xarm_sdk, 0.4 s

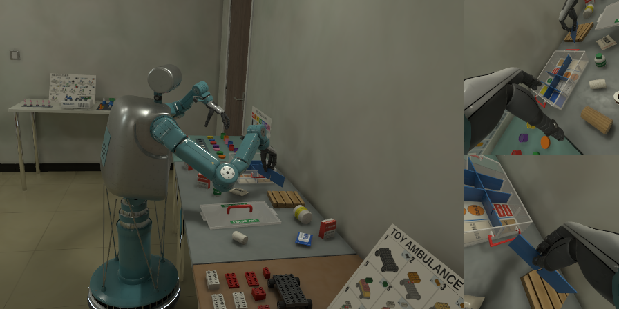R 585 -248 902, 0 -1 -100, 96 27 0, 0, tips 15 39 124, 21 53 125, 5 52 126. L 475 159 1018, 0 0 -100, -82 57 0, 96, tips 15 12 123, 21 -106 124, 4 -106 125. Base. Camera -259 -1683 1482, 40 87 -30, 92 -40 7
right.set_servo_cartesian([585.2, -248.1, 902.4, 179.9, 0.4, 105.5])
right.set_gripper_position(0)
right.move_thumb(15.4, 39.1, 124.3)
right.move_index(21.3, 53.1, 125.2)
right.move_middle(4.7, 52.2, 125.9)
left.set_servo_cartesian([475.1, 159.1, 1017.8, -179.7, -0.1, -125.1])
left.set_gripper_position(850)
left.move_thumb(15.2, 12.0, 123.1)
left.move_index(21.2, -105.7, 124.2)
left.move_middle(4.1, -106.2, 125.3)
base.move(0.0, 0.0, 0.0)

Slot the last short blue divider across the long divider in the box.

right.set_servo_cartesian([585.1, -196.7, 915.2, 179.7, 0.1, 123.3])
right.move_thumb(15.9, 48.3, 121.4)
right.move_index(20.8, 48.0, 123.3)
right.move_middle(4.8, 47.5, 123.7)
